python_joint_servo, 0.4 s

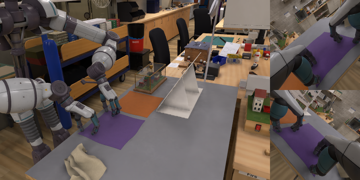R joints 66 53 -92 120 24 -59 71, 547 -134 870, 0 0 -100, 97 24 0, 43, tips 21 26 153, 30 90 154, 5 90 154. L joints 61 44 -86 117 23 -65 67, 560 60 871, 1 0 -100, -96 28 0, 44, tips 22 -26 153, 30 -91 154, 6 -90 155. Torso joints 568. Base. Camera 1164 -799 1506, -41 80 -44, 90 44 -3
right.servo_j([1.145, 0.931, -1.611, 2.092, 0.415, -1.035, 1.233])
right.gripper.move(0.043)
right.move_thumb(0.021, 0.026, 0.153)
right.move_index(0.030, 0.090, 0.154)
right.move_middle(0.005, 0.090, 0.154)
left.servo_j([1.068, 0.776, -1.504, 2.040, 0.406, -1.138, 1.177])
left.gripper.move(0.044)
left.move_thumb(0.022, -0.026, 0.153)
left.move_index(0.030, -0.091, 0.154)
left.move_middle(0.006, -0.090, 0.155)
torso.move(0.568)
base.move(0.000, 0.000, 0.000)

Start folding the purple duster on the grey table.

right.servo_j([1.143, 0.931, -1.612, 2.090, 0.410, -1.032, 1.234])
right.gripper.move(0.015)
right.move_thumb(0.023, 0.046, 0.149)
right.move_index(0.030, 0.077, 0.152)
right.move_middle(0.006, 0.083, 0.153)
left.servo_j([1.067, 0.775, -1.504, 2.037, 0.404, -1.136, 1.178])
left.gripper.move(0.030)
left.move_thumb(0.022, -0.037, 0.152)
left.move_index(0.030, -0.083, 0.154)
left.move_middle(0.006, -0.084, 0.154)
